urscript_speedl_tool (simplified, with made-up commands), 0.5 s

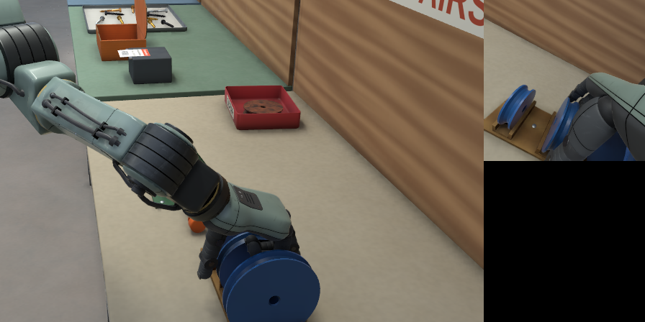R 36 516 737, 2 97 22, 96 -9 28, 82, tips 20 -13 147, 20 124 148, 8 52 89, -14 48 79. Base. Camera 589, 2 43 90, 100 -4 0

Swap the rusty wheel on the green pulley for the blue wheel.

speedl(in_tool([-0.001, 0.000, 0.001, 0.00, 0.00, 0.00]), a=5)
rq_move(108)
set_thumb([0.000, 0.019, 0.002])
set_index([0.000, -0.021, 0.002])
set_middle([0.000, 0.000, 0.000])
set_ring([0.000, 0.000, 0.000])
set_base([0.000, 0.000, 0.000])
